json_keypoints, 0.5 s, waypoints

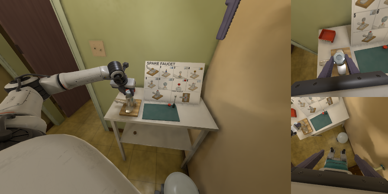R 373 3 506, 0 0 -100, 0 -100 0, 128. L 499 481 134, 46 28 -85, 51 -86 -1, 45. Base. Head 38 37. Camera 139 54 515, 63 49 -60, 62 -79 0
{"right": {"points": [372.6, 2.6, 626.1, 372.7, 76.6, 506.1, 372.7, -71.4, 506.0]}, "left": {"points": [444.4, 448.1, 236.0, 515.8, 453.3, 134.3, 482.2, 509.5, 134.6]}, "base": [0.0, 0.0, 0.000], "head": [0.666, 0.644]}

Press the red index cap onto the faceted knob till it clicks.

{"right": {"points": [372.4, 2.4, 625.7, 372.5, 76.4, 505.7, 372.4, -71.6, 505.6]}, "left": {"points": [444.4, 448.6, 243.6, 519.8, 447.4, 141.9, 478.5, 516.5, 142.4]}, "base": [0.1, 0.3, 0.000], "head": [0.664, 0.642]}
